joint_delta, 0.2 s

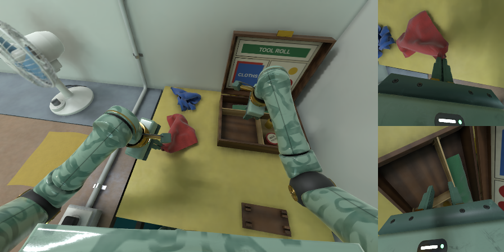R joints 39 12 -18 97 64 -135 -5, 562 -214 868, 31 -3 -95, 91 -26 31, 35. L joints 27 28 -37 133 80 -131 -8, 393 124 868, 29 -22 -93, -89 31 -35, 2. Torso joints 304. Base. Head 3 54. Camera 152 4 1329, 58 3 -81, 5 -100 0

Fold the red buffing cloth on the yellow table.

R500500499499499502499500 L491508472503516459564499 B500500500 E501500
